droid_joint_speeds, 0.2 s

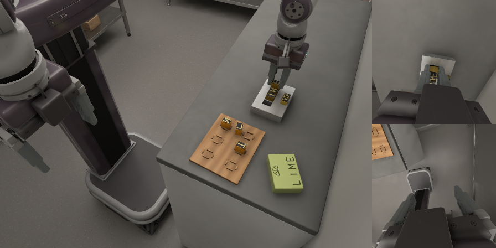R joints 20 16 20 129 0 15 -20, 314 -281 237, 0 0 -100, 0 -100 0, 94. L joints 2 64 20 68 -1 27 89, 527 206 56, 1 0 -100, 100 2 1, 21. Torso joints 910. Camera 620 -372 577, -36 49 -79, 85 53 -5

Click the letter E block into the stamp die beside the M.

[0.00, 0.00, 0.00, 0.00, 0.00, 0.00, 0.00, 0.00, 0.00, 0.07, 0.00, -0.05, 0.00, -0.02, 0.00, 1.00, 0.000]
